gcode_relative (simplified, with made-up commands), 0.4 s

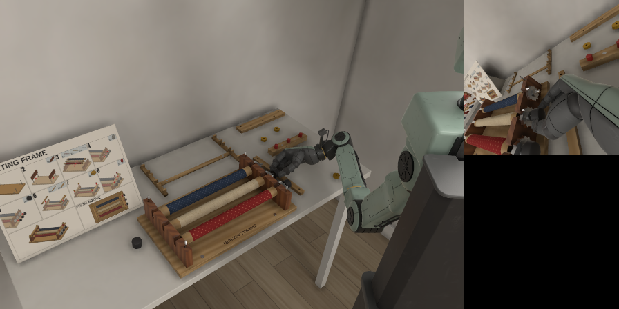R 526 281 886, -73 62 -30, 69 64 -35, 13, tips 20 33 148, 21 77 150, 8 54 76, -14 52 67. Base. Camera -602 395 1871, 77 4 -63, 8 -100 4

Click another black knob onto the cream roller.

G91 G1 X-1.7 Y1.9 Z-0.1 A0.5 B0.0 C0.0 S0.0
M100 (thumb) 0.5 2.5 -1.0
M100 (index) 0.9 -2.4 -1.3
